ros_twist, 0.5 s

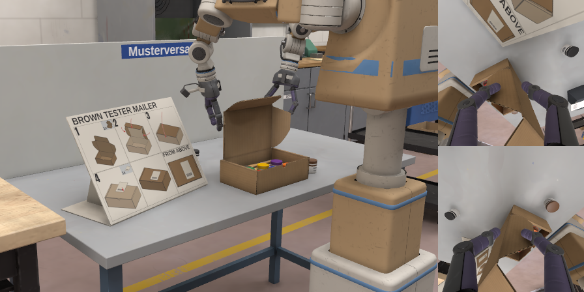R 498 -152 196, 0 26 -97, -92 -38 -10, 36, tips 0 -27 145, 0 26 147. L 502 139 195, -1 -26 -96, 91 -41 10, 37, tips 0 27 146, 0 -26 146. Base. Camera -700 1246 548, 71 -66 -25, -68 -73 2

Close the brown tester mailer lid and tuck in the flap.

right_twist: {linear: {x: -0.060, y: 0.067, z: -0.010}, angular: {x: -0.01, y: -0.16, z: 0.02}}
right_gripper: {position: 0.036}
right_thumb: {thumb_x: 0.000, thumb_y: 0.000, thumb_z: 0.000}
right_index: {index_x: 0.000, index_y: 0.000, index_z: 0.000}
left_twist: {linear: {x: -0.066, y: -0.062, z: -0.010}, angular: {x: 0.00, y: -0.16, z: 0.03}}
left_gripper: {position: 0.037}
left_thumb: {thumb_x: 0.000, thumb_y: 0.000, thumb_z: 0.000}
left_index: {index_x: 0.000, index_y: 0.000, index_z: 0.000}
cmd_vel: {linear: {x: 0.000, y: 0.000}, angular: {z: 0.000}}
